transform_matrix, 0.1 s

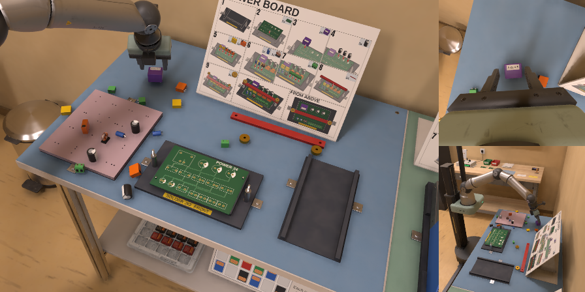R 770 -113 45, 35 16 -92, 42 -91 0, 55. Base. Camera -4 -616 760, 61 22 -76, 40 -91 6
matrix: 0.837 0.419 0.351 0.770 0.386 -0.908 0.163 -0.113 0.387 -0.001 -0.922 0.045; gripper: 0.055
base: 0.000 0.000 0.000

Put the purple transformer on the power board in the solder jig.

matrix: 0.837 0.420 0.351 0.771 0.387 -0.908 0.163 -0.114 0.387 -0.001 -0.922 0.042
